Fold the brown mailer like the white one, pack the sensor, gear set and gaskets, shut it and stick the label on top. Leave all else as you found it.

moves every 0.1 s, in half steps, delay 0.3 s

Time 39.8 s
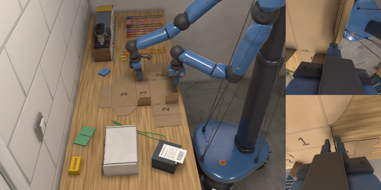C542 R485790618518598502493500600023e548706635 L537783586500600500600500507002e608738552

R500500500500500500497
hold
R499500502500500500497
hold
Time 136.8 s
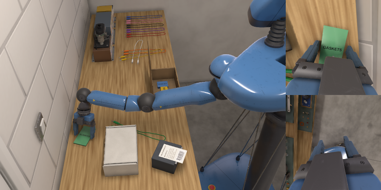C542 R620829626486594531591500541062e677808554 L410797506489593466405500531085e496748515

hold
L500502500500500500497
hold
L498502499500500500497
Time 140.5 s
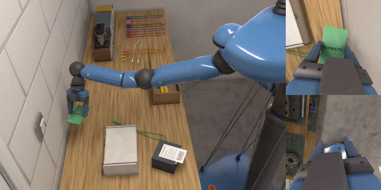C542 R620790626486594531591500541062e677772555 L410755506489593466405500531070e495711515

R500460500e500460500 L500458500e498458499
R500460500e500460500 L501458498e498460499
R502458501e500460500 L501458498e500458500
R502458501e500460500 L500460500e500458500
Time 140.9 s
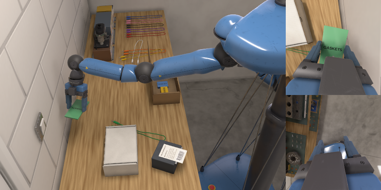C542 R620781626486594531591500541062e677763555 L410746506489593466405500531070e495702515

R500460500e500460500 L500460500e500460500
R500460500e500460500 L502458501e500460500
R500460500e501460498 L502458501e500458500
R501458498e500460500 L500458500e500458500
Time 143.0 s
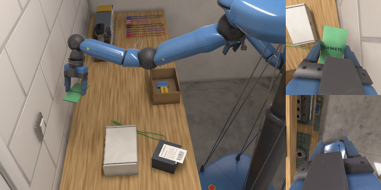C542 R619754626486594531591500541062e677732554 L415721507484593466406496533071e500683515

L588542512499514518500
L591546514499516518500
L593548515499518518500
L595546516496520519500
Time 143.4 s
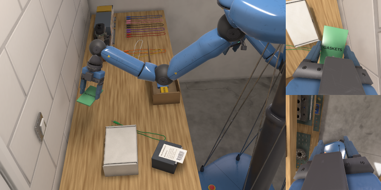C542 R619754626486594531591500541062e677732554 L431729509472590468410486541071e517706514

L595546516497520517500
L596548514496520511500
L600550514494522494500
L602552515492524477500
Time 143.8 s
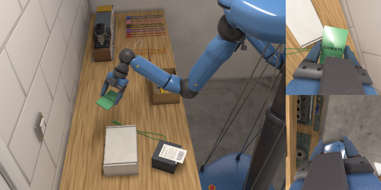C542 R620754626486594531591500541062e677732554 L452740512455585472420475554071e544725511

L602554515493524468500
L604554516492524465500
L606552520492524465500
L607548527494524466500
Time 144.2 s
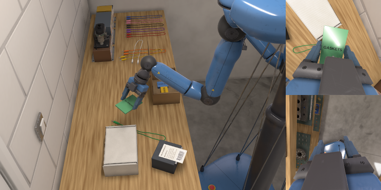C542 R620754626486594531591500541062e677732554 L475752516456587477429483569070e568732506

L603542538495526469500
L598538550493526473500
L589530563495524485500
L578522577499524497500
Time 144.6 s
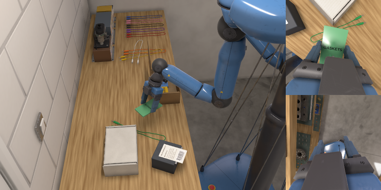C542 R620754626486594531591500541062e677732554 L498763521474594478442503582070e581733502

L566514589501524503500
L557506597501524505500
L551500603502524504500
L545496609503522502500
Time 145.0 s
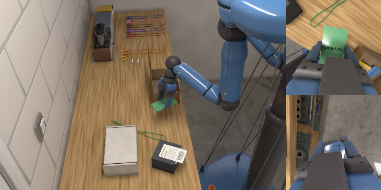C542 R620754626486594531591500541062e677732554 L518769535477595479460510591070e588732496

L539496613505520503500
L531494615505520503500
L514494616505518503500
L495496617505516503500
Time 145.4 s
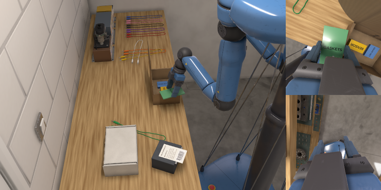C542 R620754626486594531591500541062e677732554 L529769558470594485476508597070e584732497

L472498613506514501500
L451500608506514501500
L438502603506510501500
L440500592506504501500
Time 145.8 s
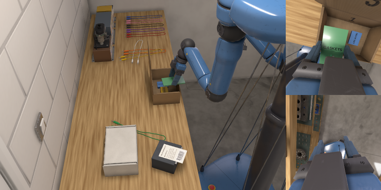C542 R620754626486594531591500541062e677732554 L530768583466594492489504599070e577732512

L461498556503502502500
hold
hold
hold
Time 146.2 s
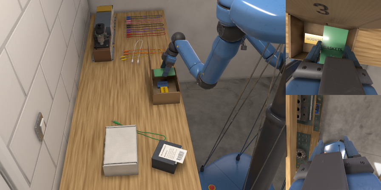C542 R619754626486594531591500541062e677732554 L519769603465594498495501600070e569728530

L500498500
hold
L498500503
L498500503
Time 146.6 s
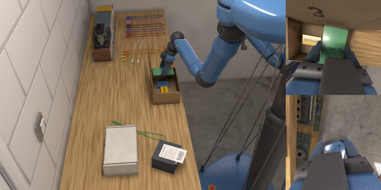C542 R620754625486594531591500541062e677732554 L518768604464593498495500600070e568727532

hold
hold
hold
L501538503
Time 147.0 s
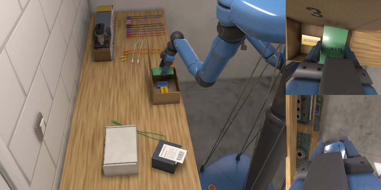C542 R620754626486594531591500541062e677732554 L518768605464593498495500600070e568727532

L500578507
L501592505
L501588503
L502566501
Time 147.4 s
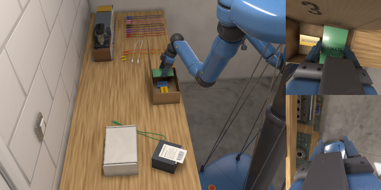C542 R620754626486594531591500541062e677732554 L518774605464593498495500600070e568727532

L501538498502500501510
L501516498
hold
hold
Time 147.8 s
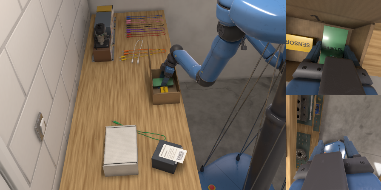C542 R620754626486594531591500541062e677732554 L518791606464593498495500600070e568727533

hold
hold
hold
hold
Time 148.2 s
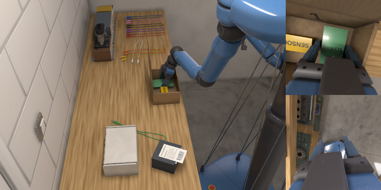C542 R620754626486594531591500541062e677732554 L518793606464593498495500600080e568727533

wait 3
L501498498
hold
hold
L500500500
L500494500
L500460500
L500422500
L500408500
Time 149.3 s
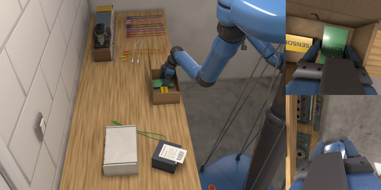C542 R620754626486594531591500541062e677732554 L518792605464593498495500600080e568727533

L501410498500504500489
L501428503500532500500
L501450505500562500500
L512464507501574503500
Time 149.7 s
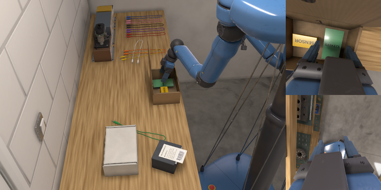C542 R620754626486594531591500541062e677732554 L518778606464593499495500600080e569727532

L523470509501576503500
L532478509501576503500
L541484510502576501500
L545488510500576500500
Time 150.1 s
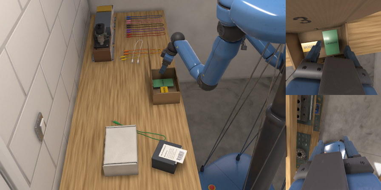C542 R620754626486594531591500541062e677732554 L519766607466593513534499594069e570729527

L541488510501572503500
L523492504501544503500
L507498500500514500500
hold
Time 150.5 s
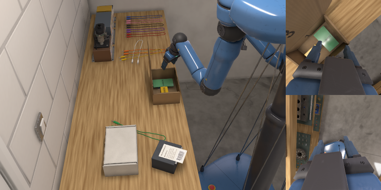C542 R620754626486594531591500541062e677732554 L528761609478593531581499559069e572731521

L500500500
hold
B501497505
B502492513
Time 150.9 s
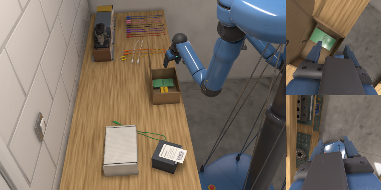C542 R620754626486594531591500541062e677732554 L531761609484592535591500542069e573731519

R502500501 B503486522
B504480531
B505475540
B506471548
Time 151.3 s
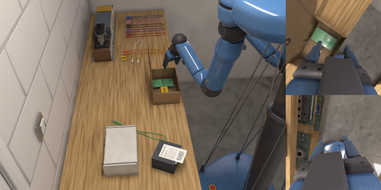C542 R618753626485594531590500544062e677732556 L530761607483592535589500545069e574731519

B508467555
B509463561
B510459566
B511457571
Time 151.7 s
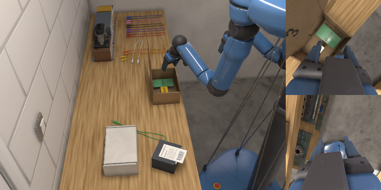C542 R612754632481594529583500555062e680732568 L527760601478592532583500556069e581731519

B512455574
B512454577
B512453578
B512452579
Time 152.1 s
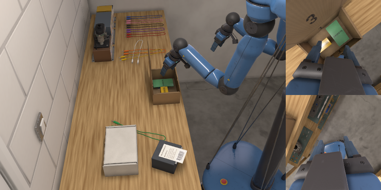C542 R600753638475594524570500572062e680732590 L524760591472592527569500572069e593731522

B512453578
B512454576
B512456573
B511458569
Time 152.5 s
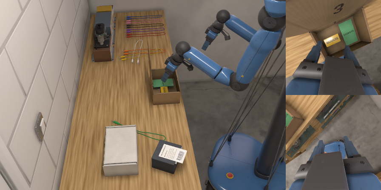C542 R586754643470594517550500586062e675732615 L523760578466592519549500587069e607731528

B509461564
B508465559
B507469552
B506473544
